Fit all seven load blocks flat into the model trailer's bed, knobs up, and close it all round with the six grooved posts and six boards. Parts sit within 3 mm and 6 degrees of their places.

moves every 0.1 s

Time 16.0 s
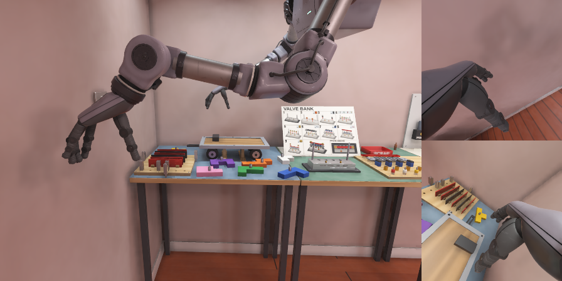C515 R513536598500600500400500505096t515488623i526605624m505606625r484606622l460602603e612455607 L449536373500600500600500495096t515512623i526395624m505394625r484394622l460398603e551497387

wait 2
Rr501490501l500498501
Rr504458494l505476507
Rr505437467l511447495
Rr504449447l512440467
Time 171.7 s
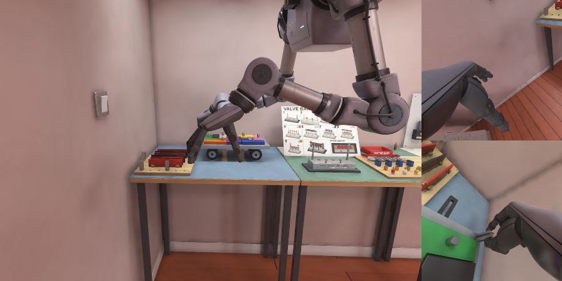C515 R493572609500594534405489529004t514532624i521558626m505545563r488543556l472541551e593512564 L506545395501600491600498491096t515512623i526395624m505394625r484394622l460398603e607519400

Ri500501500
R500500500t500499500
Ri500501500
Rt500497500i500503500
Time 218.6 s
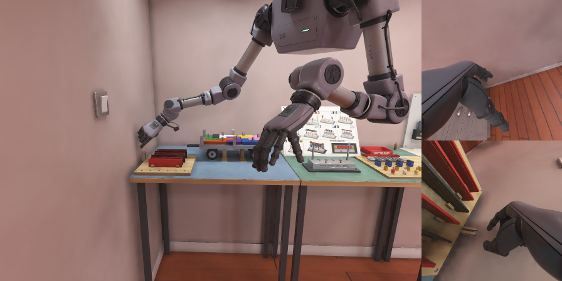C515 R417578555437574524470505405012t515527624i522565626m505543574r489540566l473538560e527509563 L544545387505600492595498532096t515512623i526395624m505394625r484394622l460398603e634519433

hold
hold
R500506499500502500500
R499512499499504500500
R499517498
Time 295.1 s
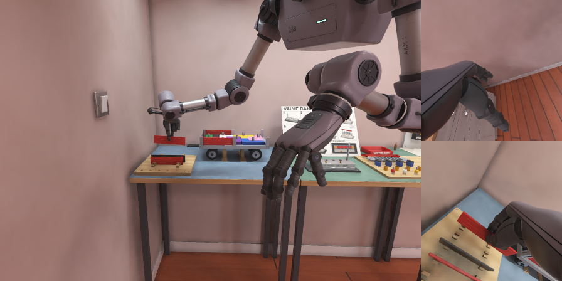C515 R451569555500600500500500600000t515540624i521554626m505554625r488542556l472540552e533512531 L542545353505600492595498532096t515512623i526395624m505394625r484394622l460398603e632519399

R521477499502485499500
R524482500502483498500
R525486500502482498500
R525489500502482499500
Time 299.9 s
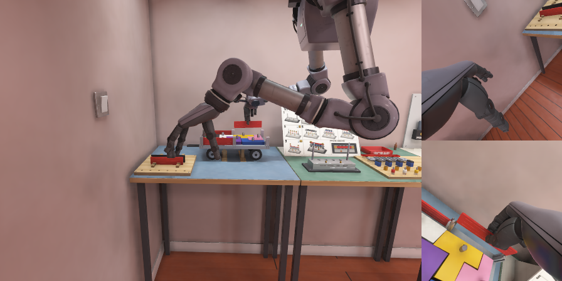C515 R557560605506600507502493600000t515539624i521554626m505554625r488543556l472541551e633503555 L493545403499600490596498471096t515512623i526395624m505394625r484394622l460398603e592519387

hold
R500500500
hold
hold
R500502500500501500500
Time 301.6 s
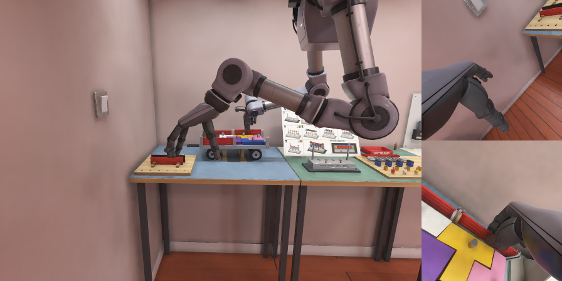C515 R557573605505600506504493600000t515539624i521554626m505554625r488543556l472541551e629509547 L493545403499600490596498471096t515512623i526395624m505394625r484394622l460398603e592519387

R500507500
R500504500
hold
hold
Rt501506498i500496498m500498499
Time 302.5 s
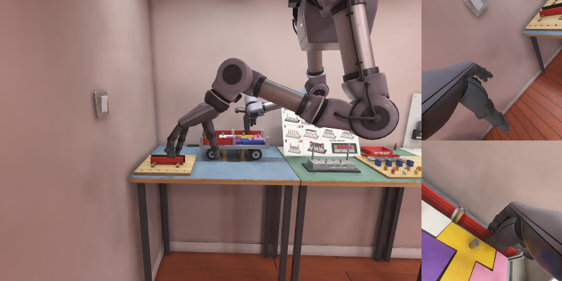C515 R557574606505600507504493600002t515537625i521555626m505555625r488543556l472541551e628510546 L493545403499600491596498471096t515512623i526395624m505394625r484394622l460398603e592519387

R500501501m500502500
R500500501t500495500i500505500m500505500
Rt501494500i501506500r500498504l500498504
Rr500499505l500499504
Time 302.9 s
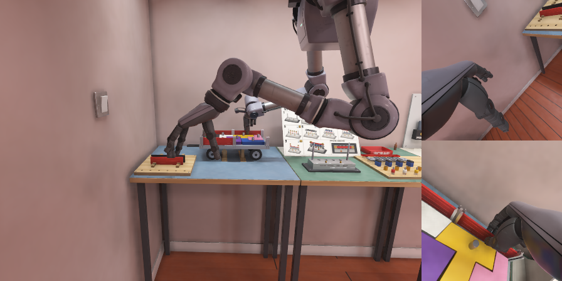C515 R557574606505600507504493600010t515534624i521559626m505559625r488543557l472540551e628510546 L493545403499600490596498471096t515512623i526395624m505394625r484394622l460398603e592519387

Rt500496500i500502500r500499505l500499504
Rm500501500r500499505l500499504
Rr500499505l500499504
Rr500499504l500499504
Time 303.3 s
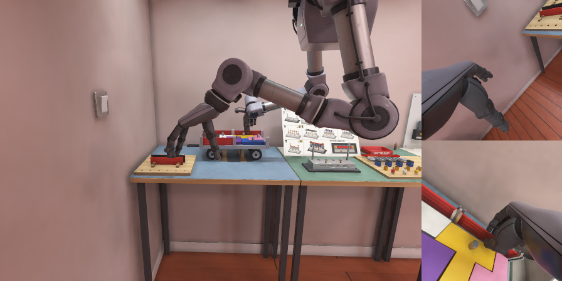C515 R557574606505600507504493600015t515531624i522561626m505561625r489541564l473538557e628510546 L493545403499600490596498471096t515512623i526395624m505394625r484394622l460398603e592519387

R499501499l500499502
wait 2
Rt501500500
hold
R500496499
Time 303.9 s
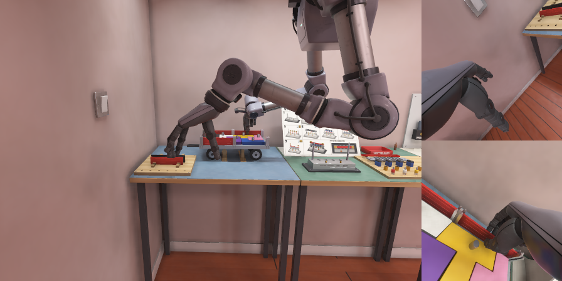C515 R557574606505600506504493600014t515531624i522561626m505561625r489540566l473537559e628510546 L493545403499600490596498471096t515512623i526395624m505394625r484394622l460398603e592519387

R500489499
R500479500t500501500
R501471501
R501470501
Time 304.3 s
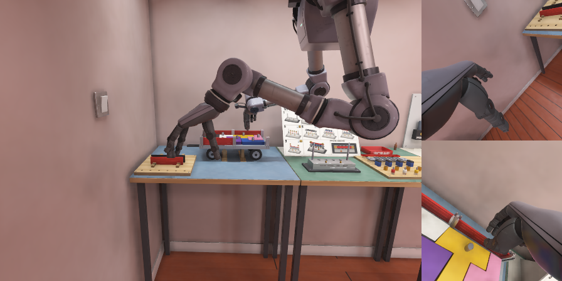C515 R557566606505600507504493600014t515532624i522561626m505561625r489540566l473537559e631506551 L493545403499600491596498471096t515512623i526395624m505394625r484394622l460398603e592519387

R500477501
R499486500
hold
hold
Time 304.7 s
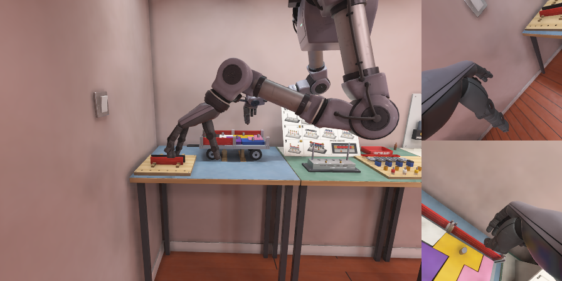C515 R557559606505600507504493600014t515532624i522561626m505561625r489540566l473537559e632503555 L493545403499600491596498471096t515512623i526395624m505394625r484394622l460398603e592519387

R500500500
hold
B500500503
B500502512
B500504525
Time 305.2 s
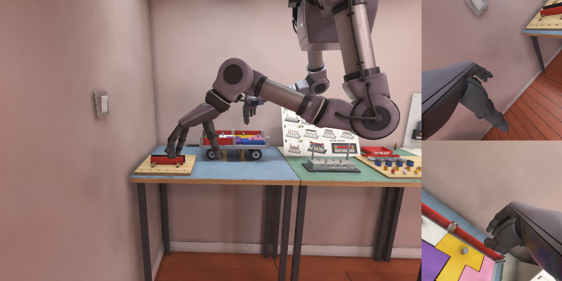C515 R555559605505600507502493600014t515532624i522561626m505561625r489540566l473537559e631503555 L494545402499600491596498472096t515512623i526395624m505394625r484394622l460398603e593519387

B500505539
B501506551
B501508560
B500509567
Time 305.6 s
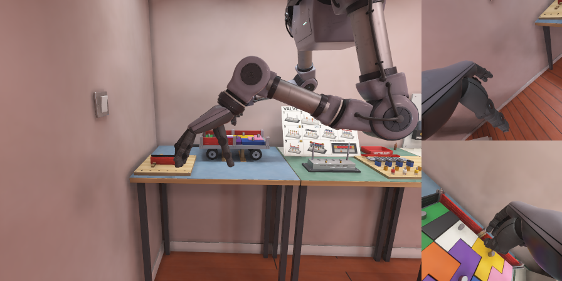C515 R533559596504600507488493599013t515532624i522561626m505561625r489540566l473537559e615503557 L501545385501600491599498486096t515512623i526395624m505394625r484394622l460398603e602519385

B500510573
R501500500 B500510577
B500510577
B500509573
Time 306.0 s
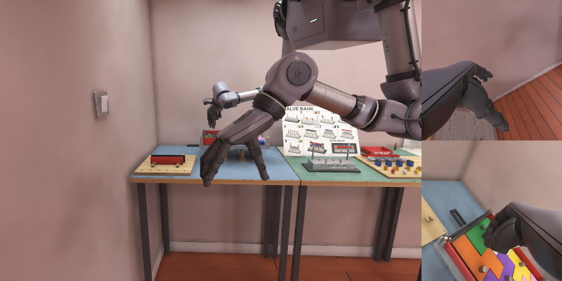C515 R502559574503600508467493594013t515532624i522561626m505561625r489540566l473537559e591503555 L518545362502600491600498508096t515512623i526395624m505394625r484394622l460398603e617519384

B501509570
B501508561
B500507551
B500505542
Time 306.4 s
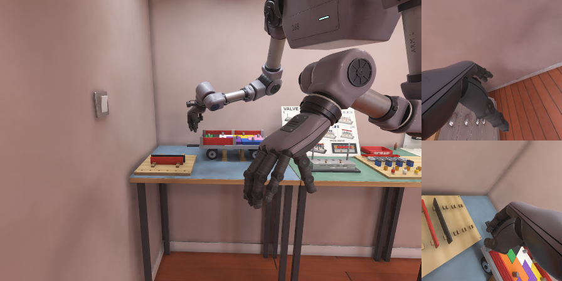C515 R480559551501600509449493586013t515532624i522561626m505561625r489540566l473537559e571503549 L536545346504600492596498527096t515512623i526395624m505394625r484394622l460398603e629519386

B500504529
B500502515
hold
hold
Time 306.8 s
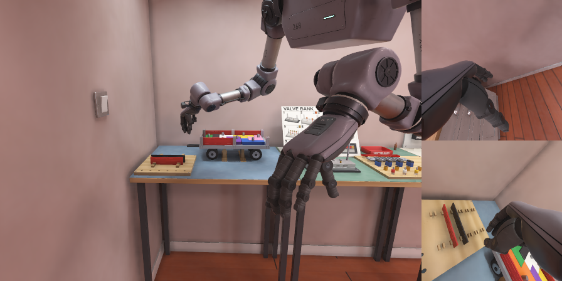C515 R475559543501600509445493583013t515532624i522561626m505561625r489540566l473537559e566503547 L542545342505600492595498532096t515512623i526395624m505394625r484394622l460398603e632519387

hold
hold
hold
hold
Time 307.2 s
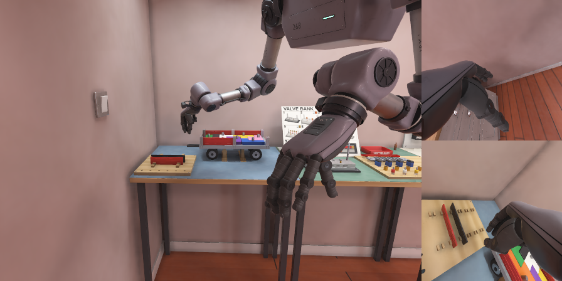C515 R475559544500600508445493583013t515532624i522561626m505561625r489540566l473537559e566503547 L542545342505600492595498532096t515512623i526395624m505394625r484394622l460398603e632519387

R497503501500502500500
R493507501499505500500
R488512501499509500500
R484515501499511500500
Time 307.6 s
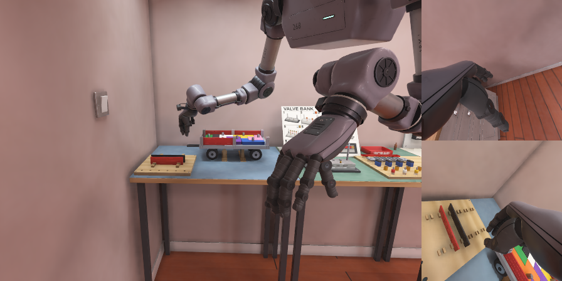C515 R471563544501600507453494588013t515532624i522561626m505561625r489540566l473537559e563506542 L542545342505600492595498532096t515512623i526395624m505394625r484394622l460398603e632519387

R480519501498514501500
R477522502498516501500
R476523503498517501500
R476523503498517501500
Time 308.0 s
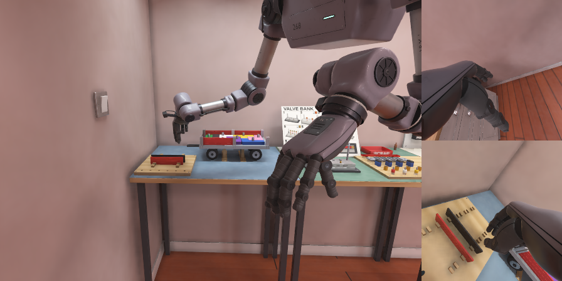C515 R461572545502600503475497597013t515532624i522561626m505561625r489540566l473537559e550513530 L542545342505600492595498532096t515512623i526395624m505394625r484394622l460398603e632519387

R476523502499517501500
R477522502499516501500
R480520502499514501500
R483516502499512501500
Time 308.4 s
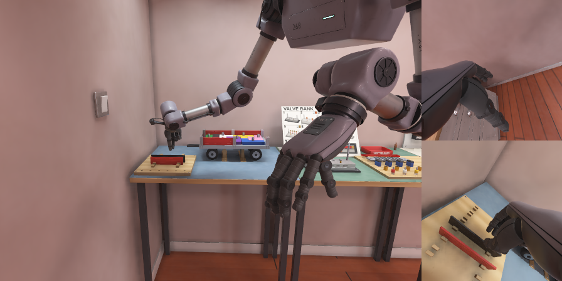C515 R452581546501600501497499600013t515532624i522561626m505561625r489540566l473537559e534513518 L542545342505600492595498532096t515512623i526395624m505394625r484394622l460398603e632519387

R488512501499509501500
R492508500500506501500
R497504501
hold
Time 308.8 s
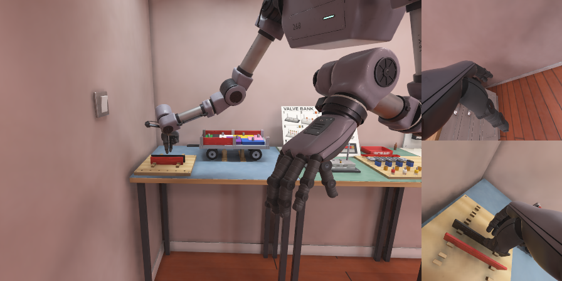C515 R449584546500600500505500600013t515532624i522561626m505561625r489540566l473537559e526511513 L542545342505600492595498532096t515512623i526395624m505394625r484394622l460398603e632519387

hold
R500500500
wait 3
R500507500
R499515499
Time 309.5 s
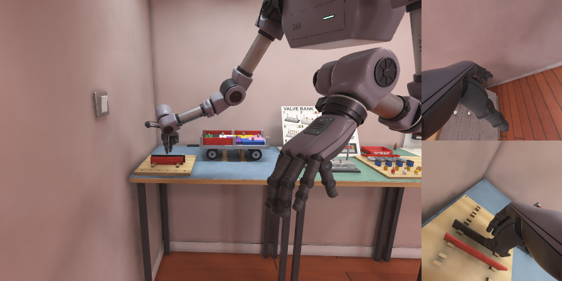C515 R449585547500600500504500600013t515532624i522561626m505561625r489540566l473537559e526511512 L542545342505600492595498532096t515512623i526395624m505394625r484394622l460398603e632519387

R499518499
R500515500
R500509500
hold
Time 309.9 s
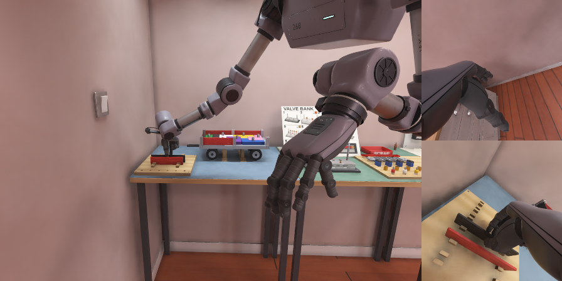C515 R449592546500600500504500600013t515532624i522561626m505561625r489540566l473537559e522510508 L542545342505600492595498532096t515512623i526395624m505394625r484394622l460398603e632519387

hold
R500500500t500501500i500497500m500498500
Rt500504500i499494500m500495500
hold
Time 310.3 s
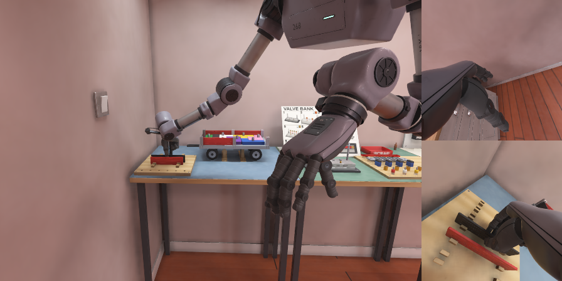C515 R449592546500600500504500600008t515534624i521557626m505558625r489540566l473537559e522510508 L542545342505600492595498532096t515512623i526395624m505394625r484394622l460398603e632519387

Rt500504500i499493499m500495500
Rt500504500i499494499m500495500
Rm500495500
Rt500502499i500499499m500499499
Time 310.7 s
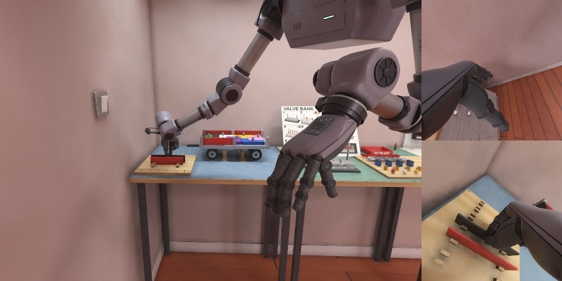C515 R449592546500600500504500600001t515536625i521553626m505553626r489540566l473537559e522510508 L542545342505600492595498532096t515512623i526395624m505394625r484394622l460398603e632519387

Rt501507497i500497498m500499498r500500498l500500499
Rt501512495i500495498m500497497r500500497l500500497
Rm500496498
Rt501510497i499493498m500495498r500500497
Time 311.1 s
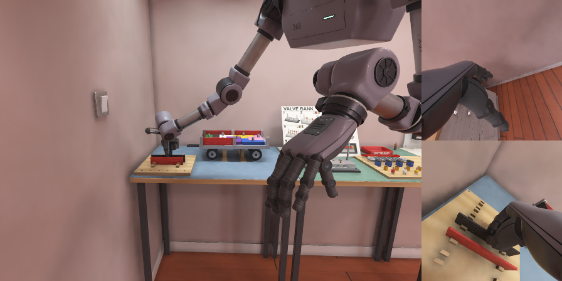C515 R449592546500600500504500600000t515539623i521553625m505554625r489540563l473537557e522510508 L542545342505600492595498532096t515512623i526395624m505394625r484394622l460398603e632519387

Rr500500497l500500498
Rl500500498
Rm500496498r500500497l500500498
Rl500501498
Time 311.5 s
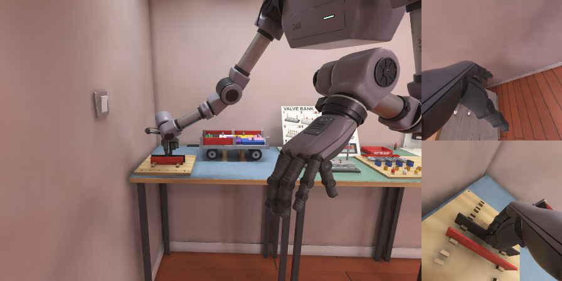C515 R449592546500600500504500600000t515538624i521553625m505553625r489541559l473538554e522510508 L542545342505600492595498532096t515512623i526395624m505394625r484394622l460398603e632519387

R500499500
R500494500r500501498l500501498
R500489500
R500485500
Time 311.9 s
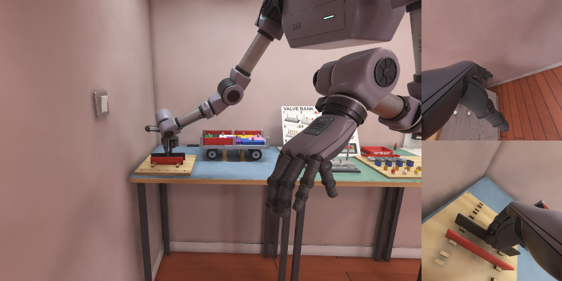C515 R449588546500600500505500600000t515538624i521553625m505553625r488541557l473539552e523510510 L542545342505600492595498532096t515512623i526395624m505394625r484394622l460398603e632519387

R500482500r500501499l500501499
R500476501
R500471501
R500475500
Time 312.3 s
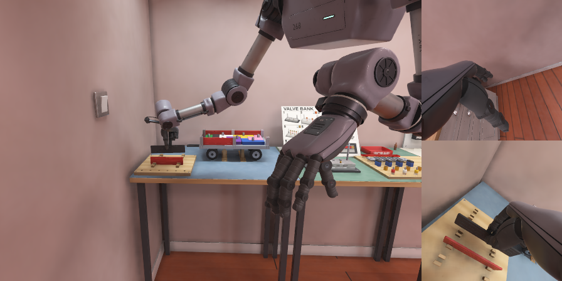C515 R449578546500600500504500600000t515538624i521553625m505553625r488542556l472540551e528511515 L542545342505600492595498532096t515512623i526395624m505394625r484394622l460398603e632519387

R500482500499500500500
R500491500
hold
hold
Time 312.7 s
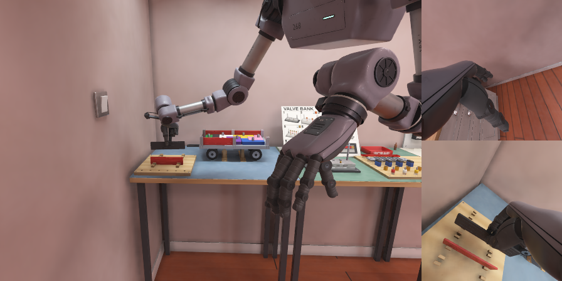C515 R449575546500600500504500600000t515538624i521553625m505553625r488542556l472540551e529511517 L542545342505600492595498532096t515512623i526395624m505394625r484394622l460398603e632519387

R503497504500503500500
R508493510500506500500
R514488517501510500500
R518485523501513500500
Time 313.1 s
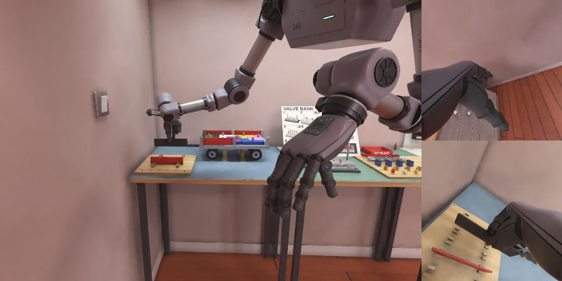C515 R453571551499600501516500599000t515538624i521553625m505553625r488542556l472540551e531510521 L542545342505600492595498532096t515512623i526395624m505394625r484394622l460398603e632519387

R522481528501516500500
R525478531501518500500
R526478531501518499500
R526479531501518499500
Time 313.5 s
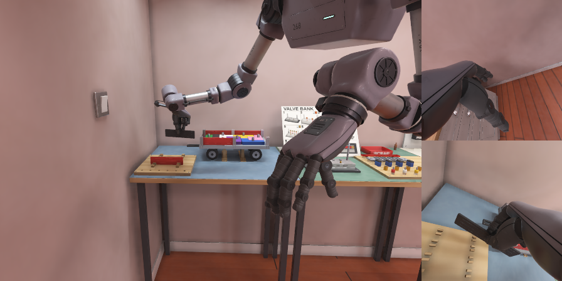C515 R464562564499600502540498592000t515538624i521553625m505553625r488542556l472540551e535505535 L542545342505600492595498532096t515512623i526395624m505394625r484394622l460398603e632519387

R523480528501517499500
R520483525500515499500
R514488518500510499500
R510492512500507499500
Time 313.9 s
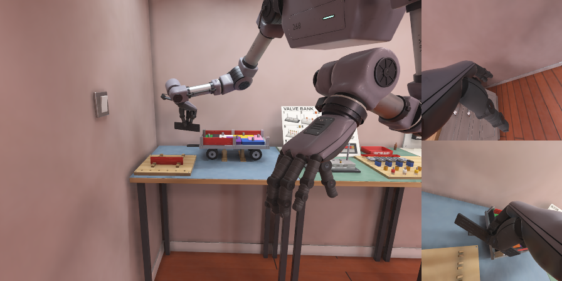C515 R472556573500600503557497582000t515538624i521553625m505553625r488542556l472540551e538497547 L542545342505600492595498532096t515512623i526395624m505394625r484394622l460398603e632519387

R505496505
R501498502500501500500
hold
R500500500t502510497i499493497m500497499r500501499l500501499
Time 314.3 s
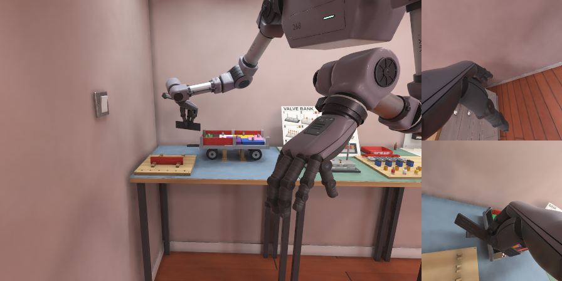C515 R472555574501600503558497581000t515538624i521553625m505553625r488542556l472540551e539495549 L542545342505600492595498532096t515512623i526395624m505394625r484394622l460398603e632519387

B500501499
B500507491
B500518477
B500531461
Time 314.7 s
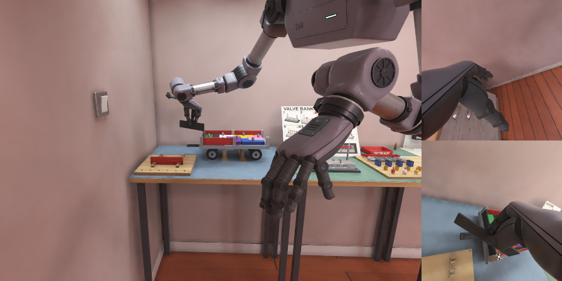C515 R480555575501600503562497578000t515538624i521553625m505553625r488543555l472540550e543495548 L539545340505600492596498528096t515512623i526395624m505394625r484394622l460398603e631519383

B500542448
B501550437
B501554433
B502556430
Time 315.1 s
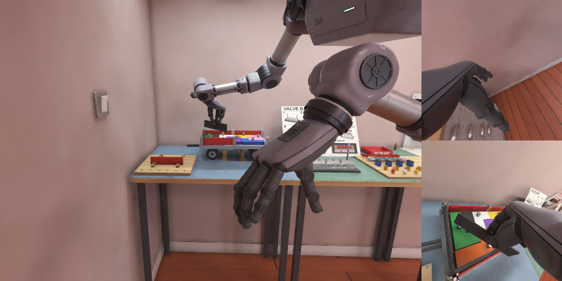C515 R514555573501600503575497566000t515538624i521553625m505553625r488543555l472540550e569495536 L527545331503600491600498509096t515512623i526395624m505394625r484394622l460398603e626519358

B502553434
B501548440
B500537452
B500526466
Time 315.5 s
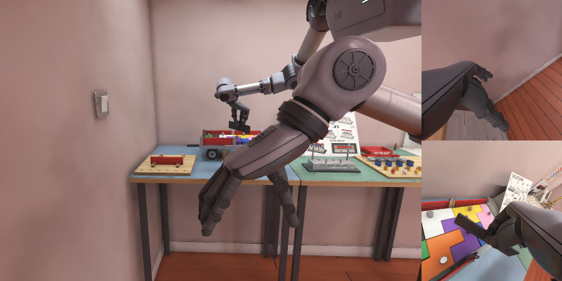C515 R542555566502600503585497552000t515538624i521553625m505553625r488543555l472540550e592495520 L516545326502600490600498493096t515512623i526395624m505394625r484394622l460398603e617519334

B500514482
hold
hold
hold
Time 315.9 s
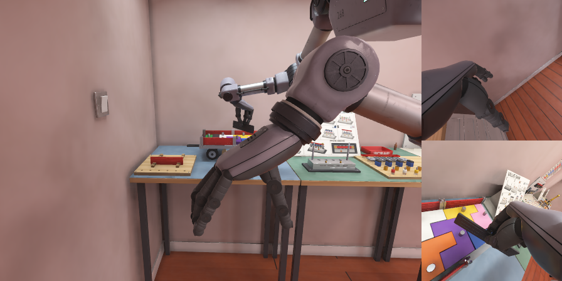C515 R545555566502600503586497551000t515538624i521553625m505553625r488543555l472540550e596495516 L514545326501600491600498491096t515512623i526395624m505394625r484394622l460398603e615519330

hold
hold
hold
R501500501
R505500503500503500500
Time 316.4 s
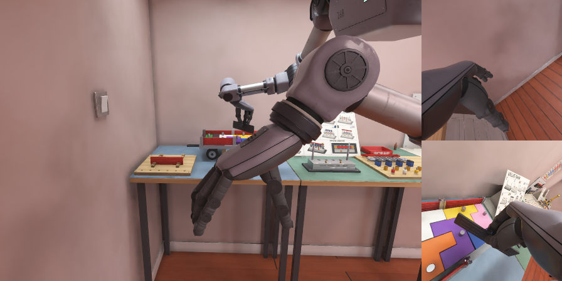C515 R546555566502600503586497550000t515538624i521553625m505553625r488543555l472540550e596495516 L514545325501600491600498491096t515512623i526395624m505394625r484394622l460398603e615519330

R511499505500506499500
R520499510500510499500
R527500513500514499500
R532499517500517499500
